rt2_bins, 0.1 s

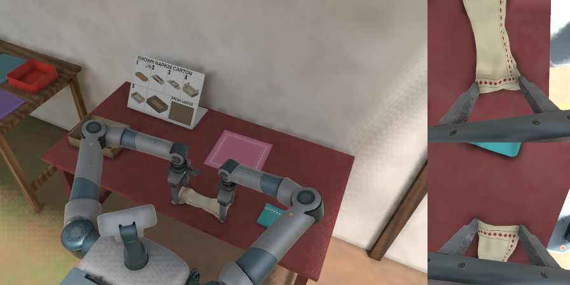R 554 -76 813, 0 0 -100, -100 -7 0, 88. L 545 147 813, 0 0 -100, -100 -3 0, 87. Base. Camera -333 -410 2158, 65 30 -70, 43 -90 2

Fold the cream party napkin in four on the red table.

0 129 128 132 128 128 127 86 128 128 132 128 128 128 82 128 128 128
